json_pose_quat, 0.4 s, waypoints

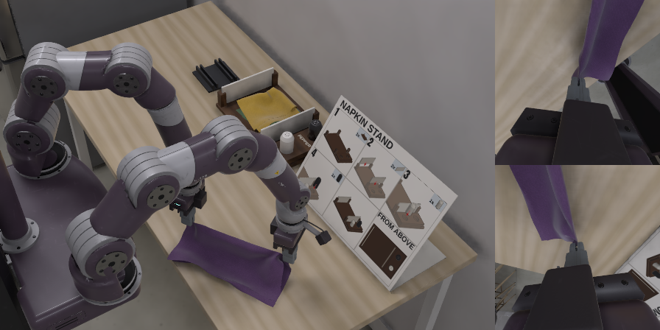R 492 -203 81, 0 -3 -100, 84 55 -1, 2. L 337 28 82, -4 3 -100, -84 -55 2, 2. Base. Camera -103 -980 1404, 36 59 -72, 85 -52 0
{"right": {"position": [0.492, -0.203, 0.081], "rotation": [0.009, 0.476, 0.879, -0.013], "gripper": 0.002}, "left": {"position": [0.337, 0.028, 0.082], "rotation": [0.005, -0.879, 0.476, 0.026], "gripper": 0.002}, "base": [0.000, 0.000, 0.000]}

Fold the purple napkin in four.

{"right": {"position": [0.542, -0.169, 0.033], "rotation": [0.014, 0.481, 0.877, -0.010], "gripper": 0.003}, "left": {"position": [0.386, 0.063, 0.034], "rotation": [0.009, -0.876, 0.483, 0.019], "gripper": 0.000}}
